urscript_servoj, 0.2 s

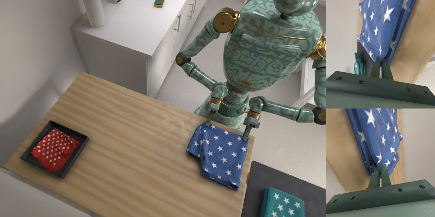R joints 23 34 -69 116 -5 -87 15, 442 -131 52, 87 0 -50, 50 0 87, 7. L joints 59 26 -110 112 20 -109 53, 442 86 50, 86 0 -50, -50 1 -86, 7. Torso joints 359. Base. Camera 1024 -223 1090, -48 -15 -86, -37 93 5
servoj([0.4102, 0.6018, -1.1968, 2.0329, -0.0838, -1.5099, 0.2610]) # right
rq_move(240) # right
servoj([1.0370, 0.4601, -1.9242, 1.9600, 0.3496, -1.8972, 0.9282]) # left
rq_move(239) # left
set_torso([0.359])
set_base([0.000, 0.000, 0.0000])

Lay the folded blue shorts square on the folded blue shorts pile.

servoj([0.4137, 0.6011, -1.1925, 2.0374, -0.0741, -1.5141, 0.2551]) # right
rq_move(219) # right
servoj([1.0417, 0.4626, -1.9199, 1.9650, 0.3555, -1.8968, 0.9231]) # left
rq_move(190) # left
set_base([0.000, 0.000, -0.0001])
